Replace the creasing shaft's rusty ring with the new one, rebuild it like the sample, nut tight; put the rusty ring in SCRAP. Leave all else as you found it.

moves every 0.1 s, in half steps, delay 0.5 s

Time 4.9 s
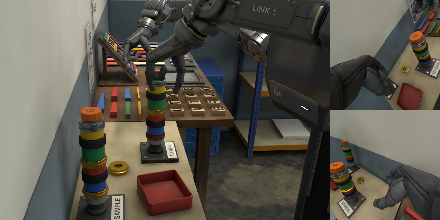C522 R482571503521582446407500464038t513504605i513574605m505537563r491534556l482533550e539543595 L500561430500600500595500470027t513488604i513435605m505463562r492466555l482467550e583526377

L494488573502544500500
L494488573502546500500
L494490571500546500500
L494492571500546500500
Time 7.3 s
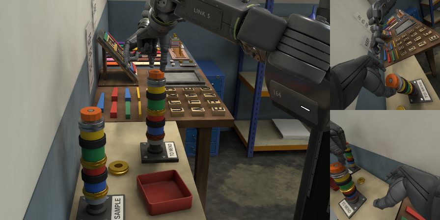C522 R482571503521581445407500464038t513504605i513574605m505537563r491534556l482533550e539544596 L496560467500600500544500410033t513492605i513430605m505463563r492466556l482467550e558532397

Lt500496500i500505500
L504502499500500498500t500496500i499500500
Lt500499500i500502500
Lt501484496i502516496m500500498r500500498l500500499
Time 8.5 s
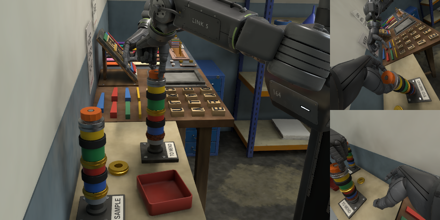C522 R482571503521581445407500464038t513504605i513574605m505537563r491534556l482533550e539544596 L496565467501600500544500410018t513482604i515438605m505463560r492466554l482467548e558535396

L500498498502394500500t510462483m500500498r500500498
L499498496501390502500t515463483i504538482m500500498r500500498l500500498e534406544
L498498493500390502500t519463483r500499498l500499499
L498498493500388502500t522463483i503537482m500499498l500499499
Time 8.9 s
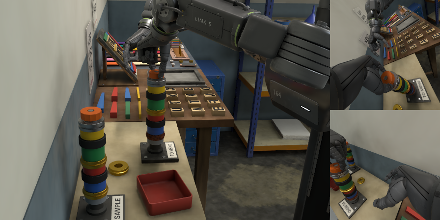C522 R482571503521581445407500464038t513504605i513574605m505537563r491534556l482533550e539544596 L496565467500600500553499415018t510482604i513438605m505463556r492466551l482466546e559534396

L500498494500388502500e511430594
L503498497500390502500
L504498501498396501500t504463483r499499499
L503498503498426501500
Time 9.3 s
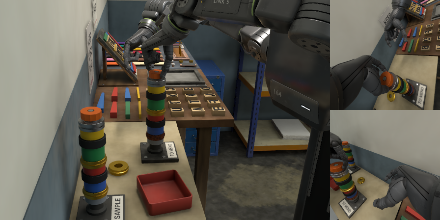C522 R482571503521581445407500464038t513504605i513574605m505537563r491534556l482533550e539544596 L496565468501600501591500458016t501480603i516440605m505463554r492466549l482466544e564521398

Lt498463483
R502498499 L502498500500486500500
Lt499463483r500499499
hold
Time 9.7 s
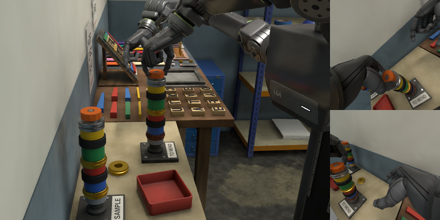C522 R482571502521581446407500464038t513504605i513574605m505537563r491534556l482533550e539544596 L496565466500600501598500520018t521481604i512439605m505462552r492465548l482465543e567509411

Lt498463483
Lt498480494i503521494
L502496500t501500500i500501500r500501500
Lt501501500i500499500
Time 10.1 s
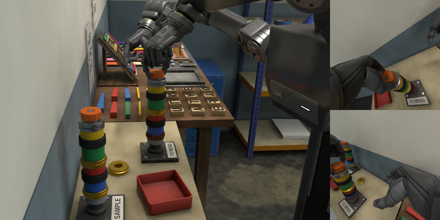C522 R482571502521581445407500464038t513504605i513574605m505537563r491534556l482533550e539544596 L496565467500600500590500544018t519481604i512439605m505462552r491465547l482465543e567506420

Lt501501500i500498500
L517498492500508500500t500501500i500498500e512492487
L540498479500524500500t500502500i500498500
L560498474500538500500t498509500i501492500m500501504r500501502l500500501
R505498497500500500500 L569498481500546500500t496508500i501492500m500502506r500501505l500502505
L562498501500550500500t495505500m500501507r500500504
L545498526500550500500i501500500m500500505r500500503l500501502
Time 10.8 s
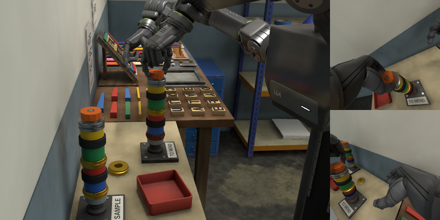C522 R482571503521581445407500464038t513504605i513574605m505537563r491534556l482533550e539544596 L496565467500600500590500544022t519484604i511436605m505462552r491465547l482465543e566506420

L520498542500550500500t497500500i502504501m500499504r500500502l500500501e494514482
L495498552500550500500i504505501m500500503l501500501e479522495
L470498554500554498500i505502501r500500502e467534493
L445502529500554498500e462548480
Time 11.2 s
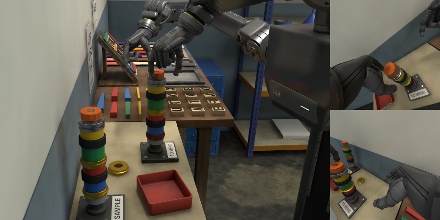C522 R482571503521581445407500464038t513504605i513574605m505537563r491534556l482533550e539544596 L503565464500600500596500528033t518490605i512425605m505463555r491466549l482466544e572504411

L439504488500552498500i502490500r500500502l500500502
L449502450502550500500i499498500
L472498431501550502500i498502500
L496496429501550502500i498504500
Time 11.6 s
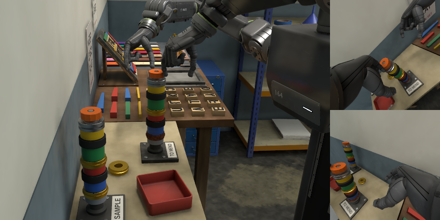C522 R483571501521581446407500464038t513504605i513574605m505537563r491534556l482533550e539544596 L509564466499600500600501501031t513491604i511433605m505463561r491466553l482467548e573506406

L515498440500550502500i499505500
L534498455500550500500i499508500
L546498481500544500500i500509500
L555498512500536500500i502510500e509514480
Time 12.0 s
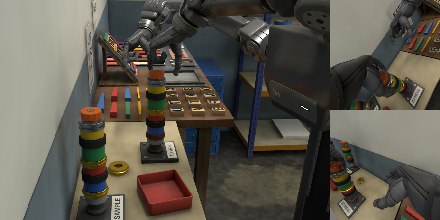C522 R481572503521581445407500464038t513504605i513574605m505537563r491534556l482533550e539544596 L499565469501600500596499470034t513491605i515426605m505464562r492466555l482467550e568514401

L545498543500526500500i503509500
L522498566
L486498561
L457500538i500496500
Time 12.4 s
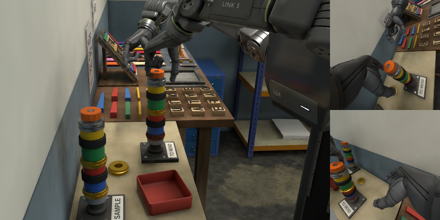C522 R482571503521581445407500464038t513504605i513574605m505537563r491534556l482533550e539544596 L499565458500600500583500444035t513491604i511424605m505464562r492466555l482467550e570523389

L445500504500500498500i500494501
L448500470i499491501
L464500445i498492500e499516489
L493502432e518510470
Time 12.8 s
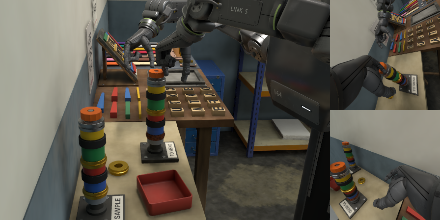C522 R483571502521581445407500464038t513504605i513574605m505537563r491534556l482533550e539544596 L506564462499600500573501431029t513491604i513437605m505464562r492466555l482467550e570525388

L527500443i498503500
L554500468i498506500
L564498502i499510501
L559498536i502512501
